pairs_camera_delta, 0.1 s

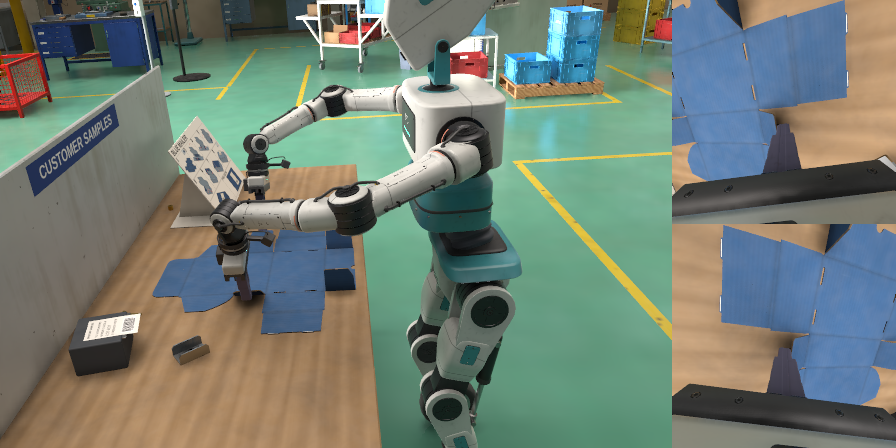R -223 18 1789, 6 99 16, -2 16 -99, 0. L -223 175 1461, 6 74 67, 2 67 -74, 0. Base. Camera 820, -6 -90 -43

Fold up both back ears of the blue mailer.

R: position x=+0 y=+2 z=-31 rotation rx=-2.4 ry=+0.0 rz=+0.2 grip=+1 | L: position x=+0 y=-22 z=+22 rotation rx=+2.5 ry=+0.3 rz=-0.3 | base forward=+0 left=+0 turn_left=+0.0
